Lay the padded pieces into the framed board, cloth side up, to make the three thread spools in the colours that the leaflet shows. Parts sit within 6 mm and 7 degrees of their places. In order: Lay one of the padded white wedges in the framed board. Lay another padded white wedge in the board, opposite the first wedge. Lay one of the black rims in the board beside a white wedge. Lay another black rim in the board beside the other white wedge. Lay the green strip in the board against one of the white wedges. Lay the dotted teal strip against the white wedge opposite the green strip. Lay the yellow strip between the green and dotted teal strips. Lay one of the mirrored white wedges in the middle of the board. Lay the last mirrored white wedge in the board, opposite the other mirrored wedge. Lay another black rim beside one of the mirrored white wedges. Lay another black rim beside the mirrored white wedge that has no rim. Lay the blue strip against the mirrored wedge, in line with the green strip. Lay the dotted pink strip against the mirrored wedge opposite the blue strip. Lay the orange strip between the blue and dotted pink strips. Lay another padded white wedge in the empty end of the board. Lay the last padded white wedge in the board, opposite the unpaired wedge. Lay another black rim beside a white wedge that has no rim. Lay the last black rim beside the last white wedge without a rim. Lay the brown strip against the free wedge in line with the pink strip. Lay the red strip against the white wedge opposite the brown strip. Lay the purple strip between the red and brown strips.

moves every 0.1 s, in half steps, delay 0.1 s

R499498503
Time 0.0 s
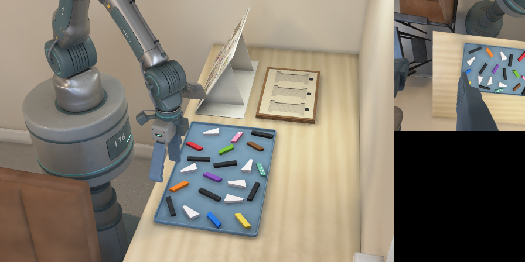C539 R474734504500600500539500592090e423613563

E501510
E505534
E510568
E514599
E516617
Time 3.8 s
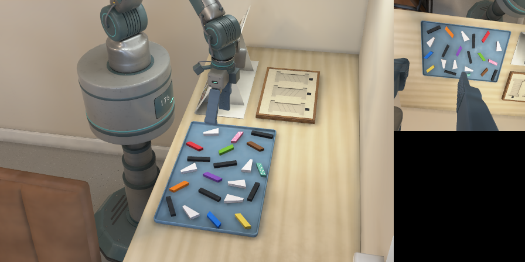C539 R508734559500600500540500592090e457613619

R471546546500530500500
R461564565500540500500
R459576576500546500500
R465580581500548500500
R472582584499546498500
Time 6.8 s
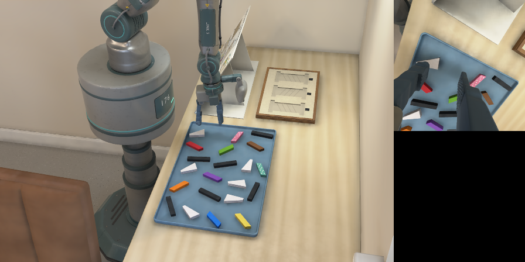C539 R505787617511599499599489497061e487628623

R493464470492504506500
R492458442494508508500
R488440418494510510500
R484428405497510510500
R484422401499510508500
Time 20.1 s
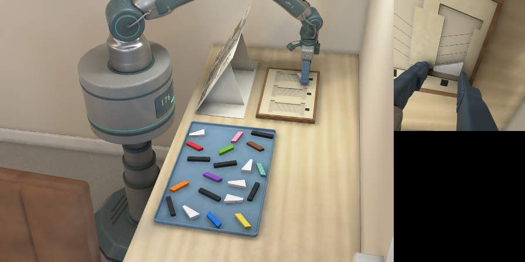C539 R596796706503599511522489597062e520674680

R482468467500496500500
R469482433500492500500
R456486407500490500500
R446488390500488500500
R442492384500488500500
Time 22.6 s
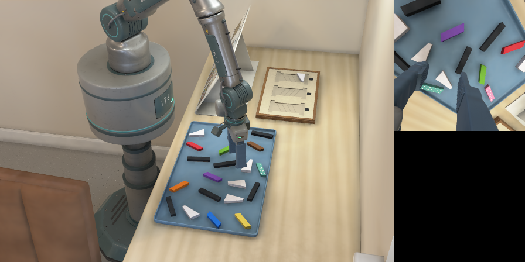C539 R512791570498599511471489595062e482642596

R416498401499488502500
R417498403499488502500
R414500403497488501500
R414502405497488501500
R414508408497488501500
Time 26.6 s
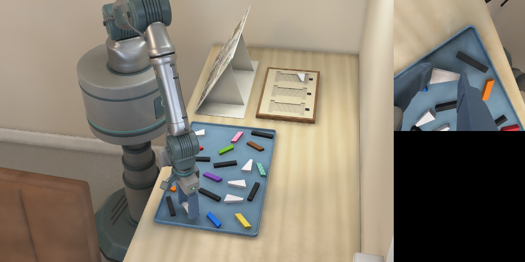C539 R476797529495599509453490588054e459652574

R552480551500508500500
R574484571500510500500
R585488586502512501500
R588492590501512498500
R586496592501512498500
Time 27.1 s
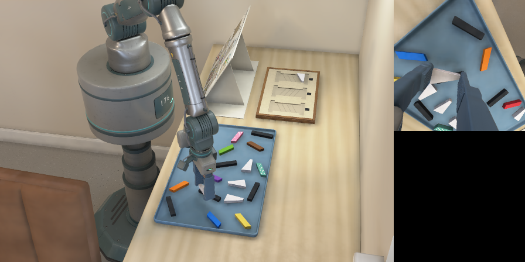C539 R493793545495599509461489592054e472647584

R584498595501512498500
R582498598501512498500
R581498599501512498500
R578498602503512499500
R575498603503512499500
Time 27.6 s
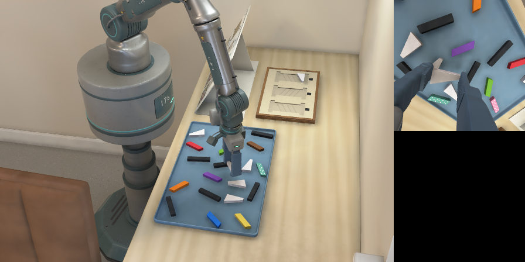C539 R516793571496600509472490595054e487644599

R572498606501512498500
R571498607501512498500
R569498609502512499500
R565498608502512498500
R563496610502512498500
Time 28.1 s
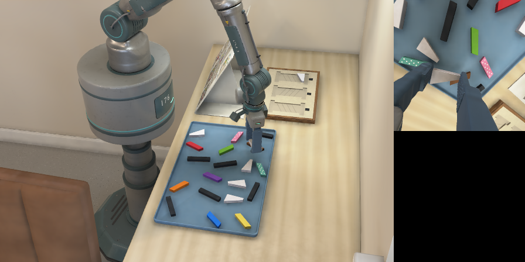C539 R535793599497599510483490598054e499644617

R560496613500512498500
R558498615500512498500
R555498615502512498500
R551498616502512498500
R547498616502512498500
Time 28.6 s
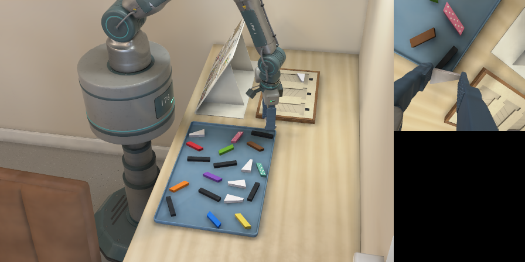C539 R551793630499599510494490599054e507645637

R546498619502512498500
R542498619502512498500
R539498618502510498500
R536498619502512500500
R532498621502512500500
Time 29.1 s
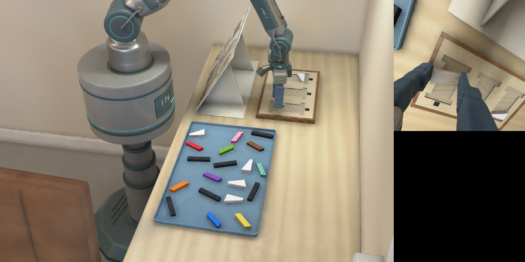C539 R563793662500599510505490599054e511648658

R531498622500512498500
R528498622502512498500
R523502622502512498500
R521506618502512500500
R517510611502510500500
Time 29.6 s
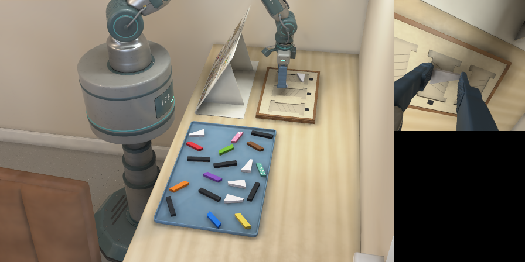C539 R571794695502600510516490598054e512655677

R512516581502508498500
R506516552502506498500
R503508522
hold
R498496498
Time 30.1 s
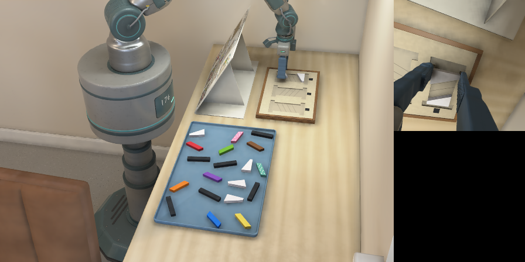C539 R573798711502599510522490597054e513660685

hold
hold
hold
R497498497
R497496497
R497496497
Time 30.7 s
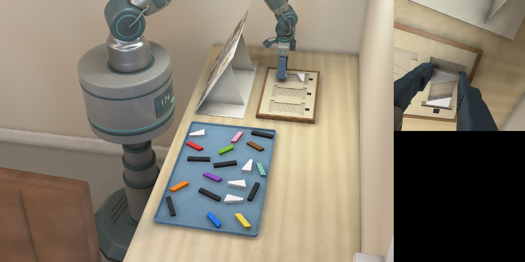C539 R573798711503599510522489597054e513660685

hold
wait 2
R498498500
R498500500500502500500
R498504500
R498508498
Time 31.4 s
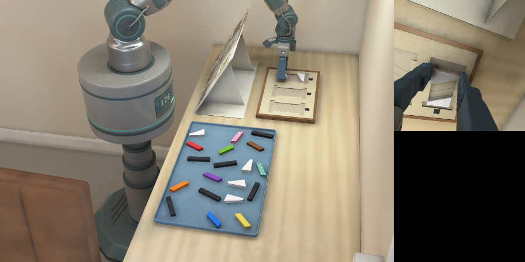C539 R573798711502599510523490597054e513660685

R498508499
R498508499
R498508500
hold
R498500500
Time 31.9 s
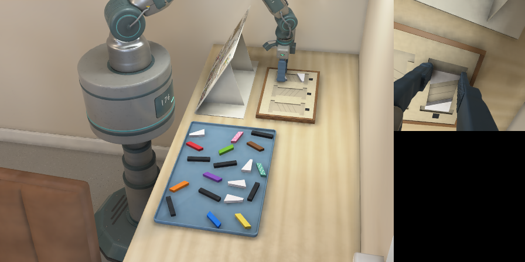C539 R573801711502599510522490597054e514662685

R498498500
hold
hold
R498498500500500500531
hold
hold
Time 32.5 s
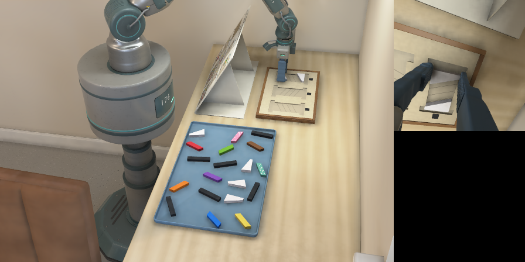C539 R573801711502600510522490597058e514663686

hold
hold
hold
R498482500
R499456504
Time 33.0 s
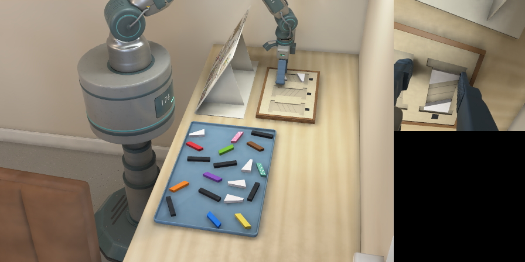C539 R573800711502599510522490597085e513662685

R493436496496502511500
R480432476490508529500
R471438445487514540500
R459448414487522538500
R449462392490528528500
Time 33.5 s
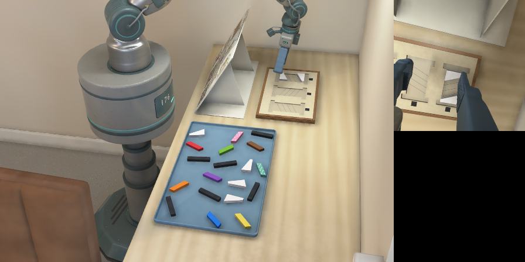C539 R568785701480598503533504594085e513657680

R445478382495530515500
R446490380496528506500
R447496381497528504500
R448498382498530501500
R449498381497530499500
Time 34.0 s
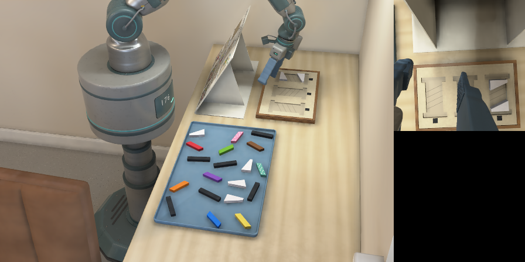C539 R554782670475596508557508582085e509646661

R449496381497528500500
R450498383500528500500
R450498383500530500500
R448498382499530501500
R449498382497528500500
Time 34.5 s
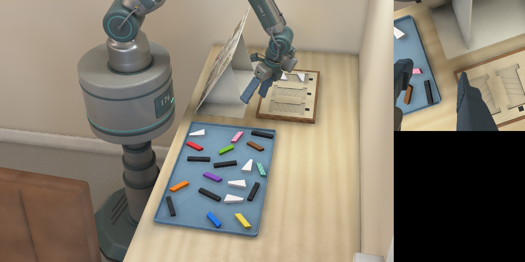C539 R541782638478596515578508563085e503640639

R451498384498528499500
R451498384500528500500
R451498381500530500500
R451500380498530499500
R451504382497528496500
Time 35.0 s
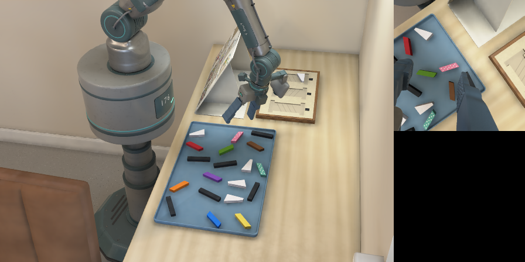C539 R528783606484597521592507539085e494638617

R456516385493528491500
R459532386487528483500
R468542408482524476500
R483544444479516474500
R496540471479508473500
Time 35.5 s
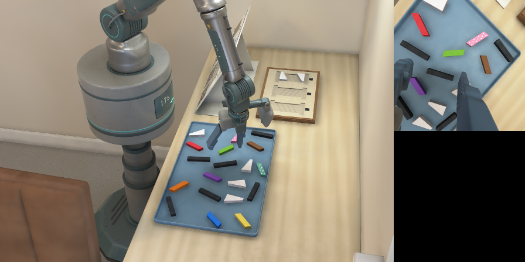C539 R519791580504599513598493517085e485641601

R500534480480506476500
R497520485486504487500
hold
hold
R500498502498500500500
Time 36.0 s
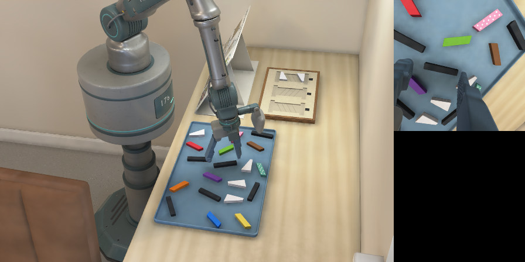C539 R518796577515599503598485515085e485642599

hold
hold
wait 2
R499498506
R499500508
hold
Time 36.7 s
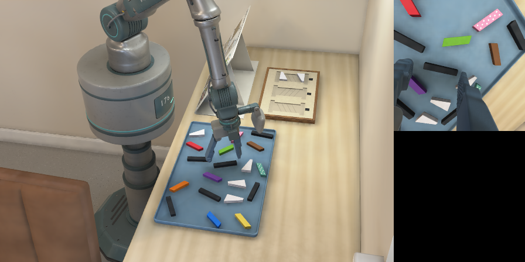C539 R518796577515599502598485515085e485642599

hold
hold
R500514502
R502528502
R502530502
R500520502
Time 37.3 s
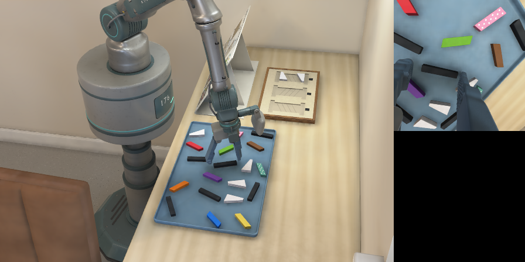C539 R519801577515599502598485515085e487646597

R500514502
R500510502
R500506502
hold
hold
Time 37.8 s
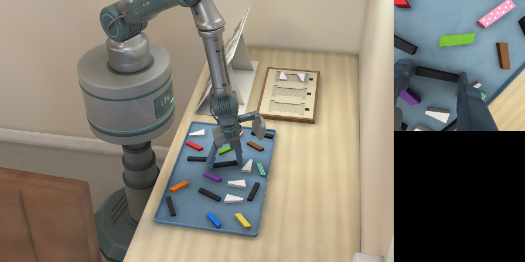C539 R519804577515599502598485515085e488649596

hold
R497498504500500500489
hold
hold
hold
hold
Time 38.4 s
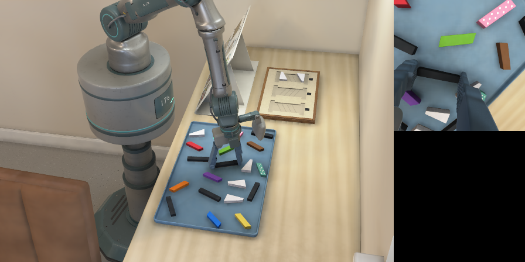C539 R519804577515599503598485515078e488649596

hold
R497484504500500500496
R497458504
R500442510503498505500
R500448522512494514500
R500456526517490521500
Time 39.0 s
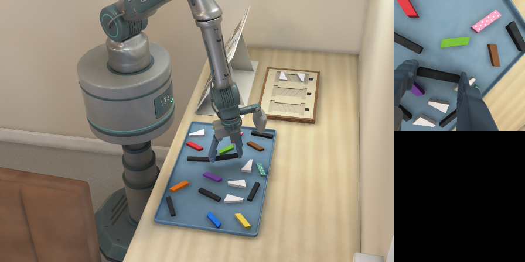C539 R519794579511599506598488517078e486642600

R501458531518486526500
R512454564519474526500
R527454600521460523500
R537468620517454515500
R540484623512452507500
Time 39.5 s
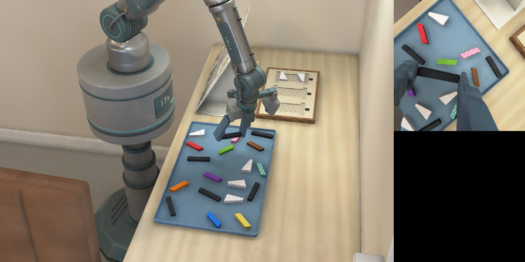C539 R525784599486597521590504543078e492639612

R542494623509452500500
R543498625508454498500
R542498623507454497500
R542498623508452497500
R543500623509452497500
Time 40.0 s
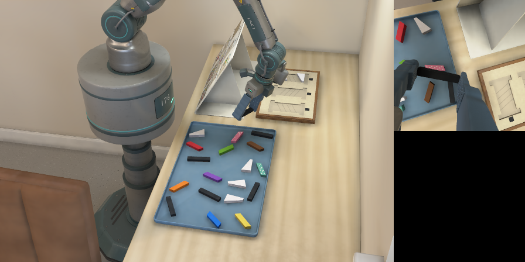C539 R537783631477596518563501578078e502640634

R542500623509454498500
R543500623509456499500
R543498622508458498500
R544500621505468498500
R543498620501482497500
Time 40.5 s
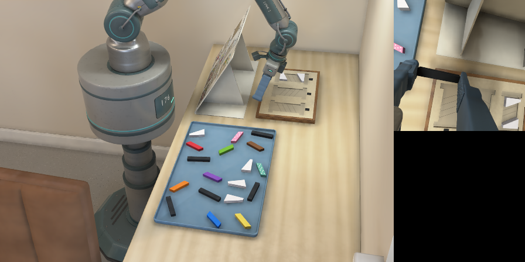C539 R549783664471595512528497596078e509645656

R543500621498492499500
R544500621496496499500
R545504621497498497500
R544508621498500490500
R543524617502500481500
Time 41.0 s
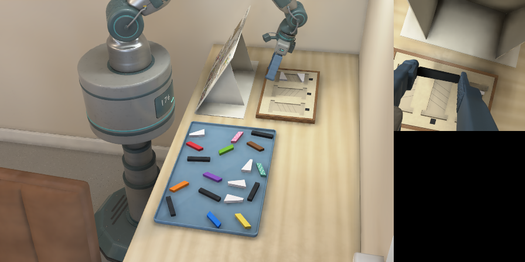C539 R561785696473596506524501597078e512654677

R544540611507500471500
R537556586513500460500
R527560555516500455500
R512538524513502468500
hold
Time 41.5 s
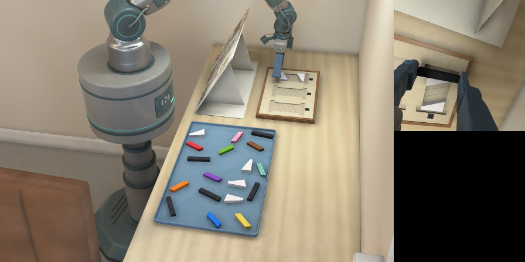C539 R569797716501599514522486597078e511658686

R500498498
hold
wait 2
R497496497
R497496495
hold
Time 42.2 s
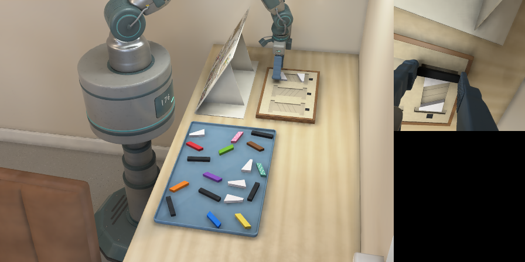C539 R569797715503599515522485596078e511658686

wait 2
R498498498
R496502499500498498500
R494506499
R494508501
R498508498
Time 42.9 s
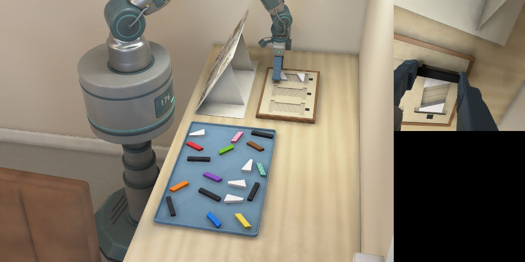C539 R569799715503599514521485597078e512659686

R500508498
R500508498
R498504500
R498502500
hold
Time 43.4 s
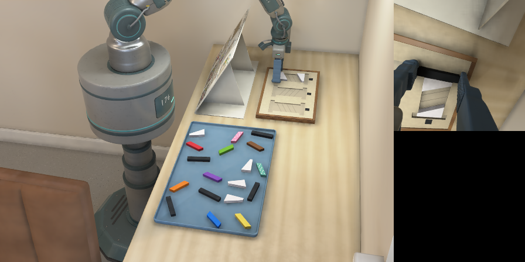C539 R569801715503599514521485597078e512660687

hold
R498498498500500500510
R498498498500500500507
hold
hold
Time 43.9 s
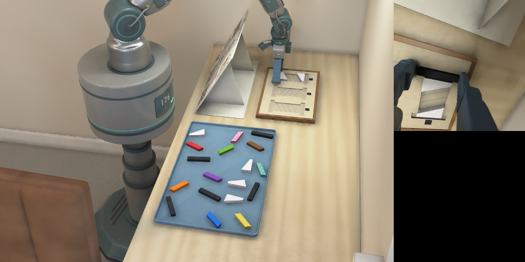C539 R569802715503599514521486597085e512661687

R498494498
R498474502
R499450504
R496450493498500498500
R491470469496500499500
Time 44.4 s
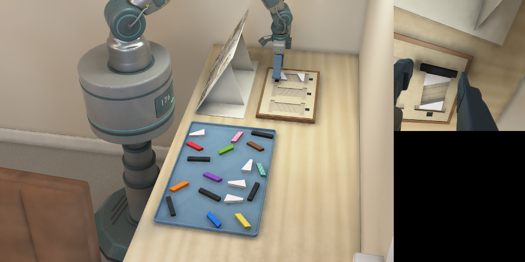C539 R569794715504599513521486597085e510655686

R486484436491500498500
R482486408489500498500
R476490389489500498500
R472494383489500498500
R468498382490502500500
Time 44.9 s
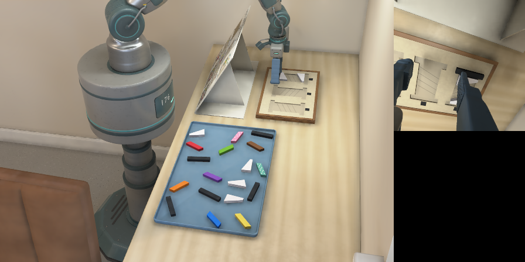C539 R564792691506600505521494598085e508647675

R469498384490502502500
R468498384493500504500
R465498383495500503500
R462498383497500503500
R460496386499500504500
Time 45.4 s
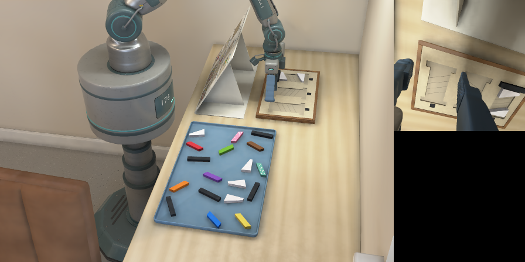C539 R556792660503600501521499598085e507643658

R459496388499500504500
R455498389499500504500
R453498389499502504500
R451498390499504504500
R447498393498518502500
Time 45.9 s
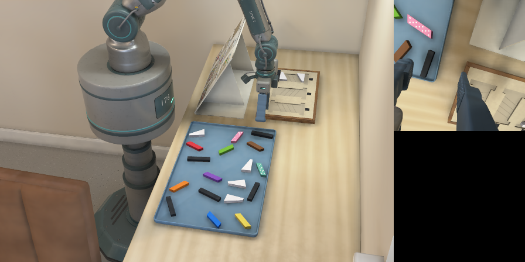C539 R544792630500600501523499597085e504640638

R443498394498538499500
R438498397497556497500
R435498400496570495500
R431498405491574496500
R424498409487572499500
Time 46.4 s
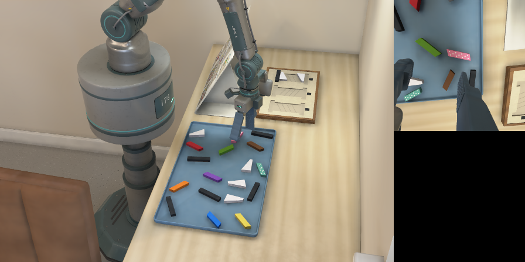C539 R527792602503600498568500573085e495638620

R418500418486572499500
R414502426488572498500
R412504438494570494500
R412508451500568489500
R423510466505558485500
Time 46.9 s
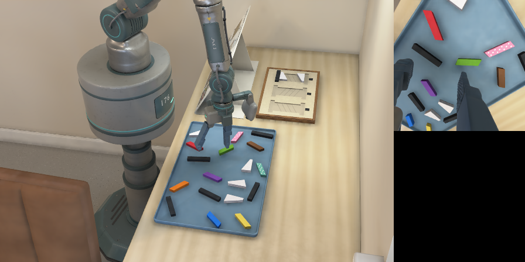C539 R504793584504600492599498517085e484636605

R446512481509542481500
R468512492513530481500
R484506498512518488500
R490502503
hold
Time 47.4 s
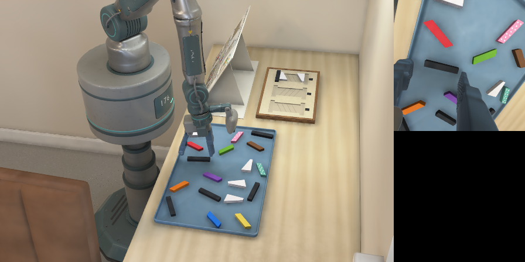C539 R496796582515599499598485491085e476638595

hold
hold
hold
R498498504
R499500506
hold
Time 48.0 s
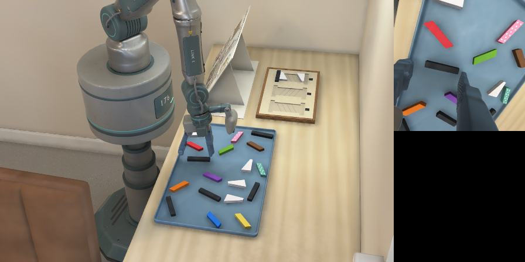C539 R496796582515599499599485491085e476638595

hold
hold
R503506508
R507516511
R505520510
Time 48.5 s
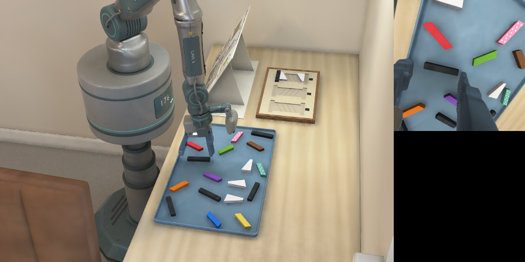C539 R497798583515599499599485491085e478640595

R501518506
R498516502
R498516502
R498514504
R500510502
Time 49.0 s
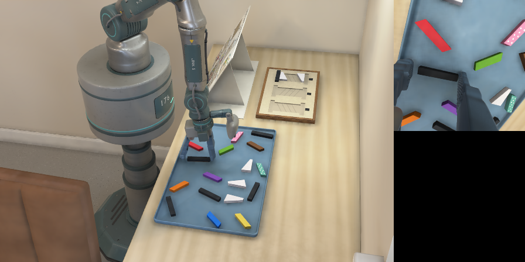C539 R497803583515599499599485491085e480644593

R500506502
hold
hold
hold
hold
R498498502500500500489
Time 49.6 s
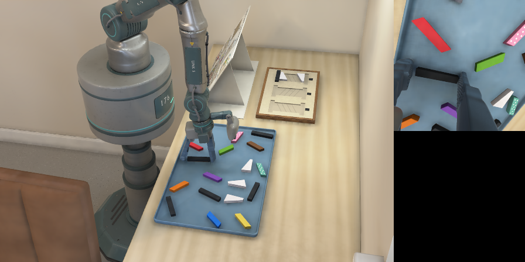C539 R497804583515599498599485491085e481645592

hold
hold
hold
R498494504
R498470504
R500450502498500500500
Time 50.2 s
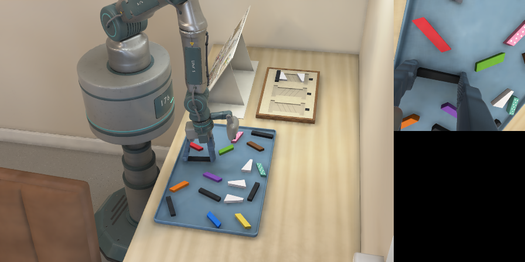C539 R497803583515599499599485491078e480643593

R508454505494496505500
R517472511491492509500
R534482520491490511500
R560486539492482508500
R586486553494474504500
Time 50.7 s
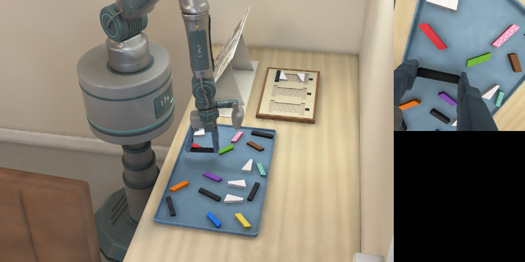C539 R503794586509599494600491498078e484636605

R600490562498470502500
R602494568502470500500e551512559
R603498570504470498500
R610498588507466497500
R611490591505466497500
